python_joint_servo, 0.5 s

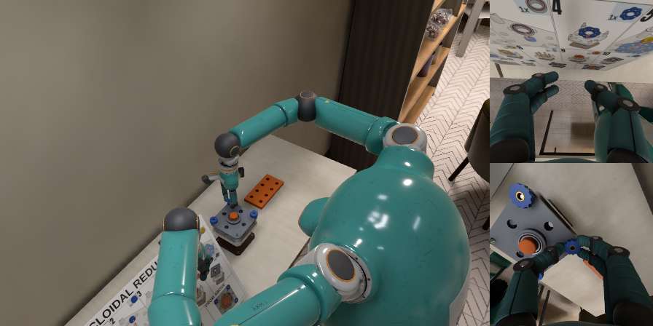R joints 92 33 -72 91 86 -90 115, 455 -6 124, 0 0 -100, 78 -62 0, 16, tips 0 -17 146, 12 16 147, -12 16 147. L joints 125 103 -110 134 -74 79 -40, 313 322 218, -1 -1 -100, -1 -100 1, 39, tips 0 29 145, 12 -27 147, -12 -27 147. Torso joints 473. Base. Camera -82 642 1082, 43 -59 -69, -82 -58 -2
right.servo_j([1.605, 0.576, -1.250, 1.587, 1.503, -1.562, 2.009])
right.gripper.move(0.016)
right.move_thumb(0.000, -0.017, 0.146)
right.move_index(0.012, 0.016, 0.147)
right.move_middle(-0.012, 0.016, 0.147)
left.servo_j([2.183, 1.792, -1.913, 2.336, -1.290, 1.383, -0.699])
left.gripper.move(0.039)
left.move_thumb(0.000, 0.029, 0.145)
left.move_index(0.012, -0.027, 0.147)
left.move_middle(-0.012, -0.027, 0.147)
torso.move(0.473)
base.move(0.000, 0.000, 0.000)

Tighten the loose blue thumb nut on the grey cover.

right.servo_j([1.588, 0.569, -1.224, 1.586, 1.484, -1.582, 2.950])
right.gripper.move(0.001)
right.move_thumb(0.000, -0.005, 0.141)
right.move_index(0.012, 0.008, 0.144)
right.move_middle(-0.012, 0.009, 0.144)
left.move_middle(-0.012, -0.026, 0.146)
